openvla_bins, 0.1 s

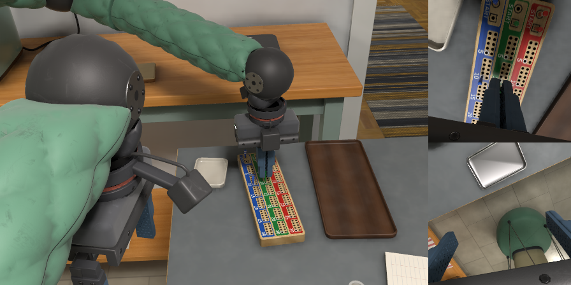R -89 131 483, 5 82 57, -18 57 -80, 110. L 100 53 916, 4 82 57, 99 -10 7, 3. Camera 626, -5 -82 -57

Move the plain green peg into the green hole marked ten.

128 128 128 128 128 128 255 128 129 128 128 128 128 0
